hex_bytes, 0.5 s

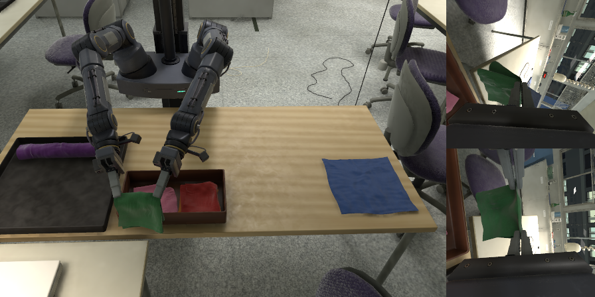R -282 736 626, 31 41 -86, 1 -90 -43, 3. L -170 737 628, -28 41 -87, 0 -90 -43, 4. Base. Camera 927, 1 67 74, 100 -1 0

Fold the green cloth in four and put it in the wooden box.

7BA6588DD8207FE802FFF84365D8E980F7FE7F9F1D800800800
